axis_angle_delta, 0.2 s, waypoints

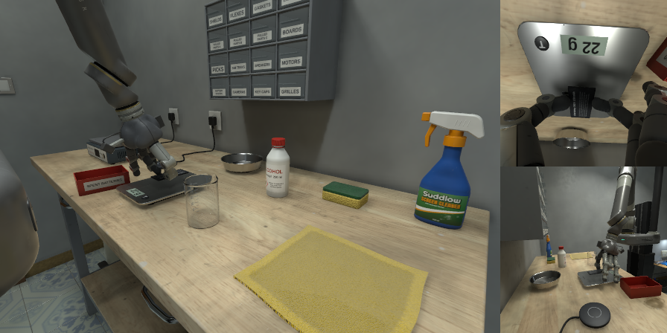R 477 334 926, 34 0 -94, 0 100 0, 35, tips 0 -34 159, 30 108 169, 0 24 161, -30 108 169. Camera 151 -307 1147, 70 65 -29, 68 -73 -1

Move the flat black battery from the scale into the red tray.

position: -0.4 0.6 2.9; rotation: -0.23 -0.58 0.78 0.7; gripper: 1.9; thumb: 0.0 0.7 -0.4; index: 0.0 -0.8 0.5; middle: 0.0 -0.8 -0.3; ring: 0.0 -0.8 0.5
